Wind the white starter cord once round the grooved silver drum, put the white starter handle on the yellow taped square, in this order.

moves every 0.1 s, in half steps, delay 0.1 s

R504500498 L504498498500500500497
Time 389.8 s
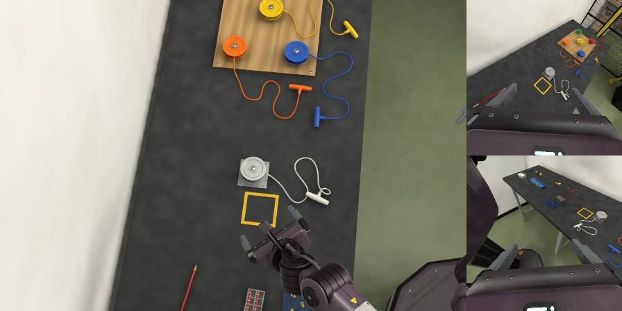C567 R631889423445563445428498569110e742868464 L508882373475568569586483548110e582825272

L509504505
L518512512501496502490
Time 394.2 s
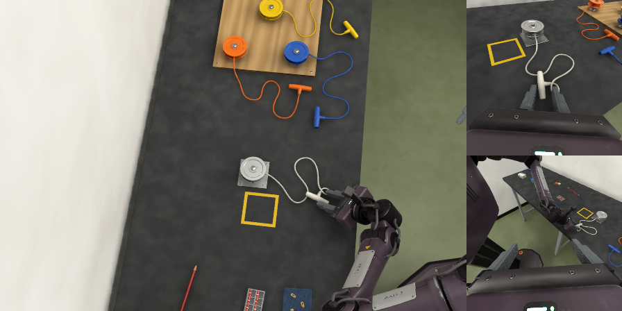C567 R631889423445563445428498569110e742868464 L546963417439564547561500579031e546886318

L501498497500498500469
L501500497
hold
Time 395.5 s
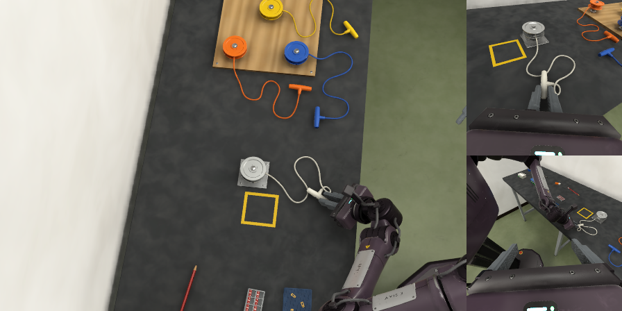C567 R631889423445563445428498569110e742868464 L546959416439564546561500580012e546885317

L487430486500506500500
L476416480500510500500
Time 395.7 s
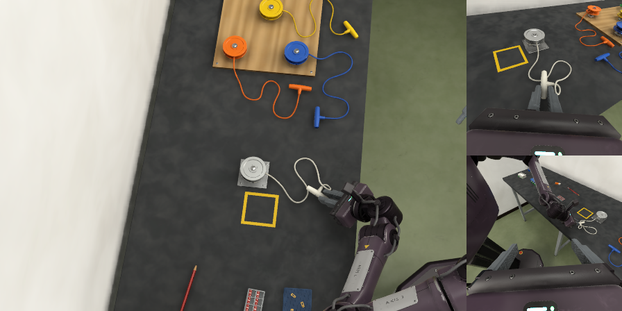C567 R631889423445563445428498569110e742868464 L544952415440564547562500578012e546882311

L469410474502512499500
L463410468500516500500
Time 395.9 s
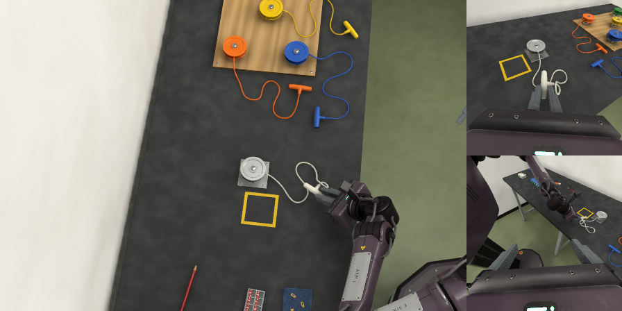C567 R631889423445563445428498569110e742868464 L541942413442564551566500575012e547876304

L457412466500520500500
L455414465500520500500
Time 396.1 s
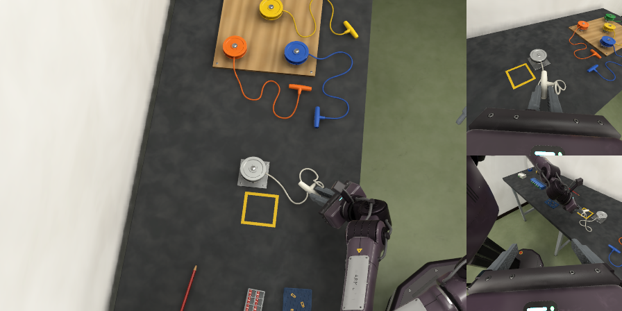C567 R631889423445563445428498569110e742868464 L536932409446564555571500570012e549866297

L452416464500522500500
L450418465500522500500
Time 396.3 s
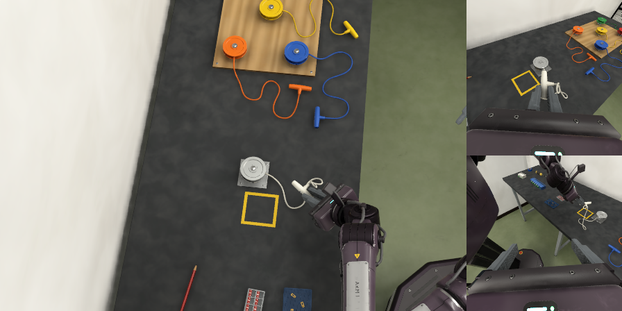C567 R631889423445563445428498569110e742868464 L531923405451564559577500564012e552856290

L450418465500520500500e544442449
L447420462500516500500
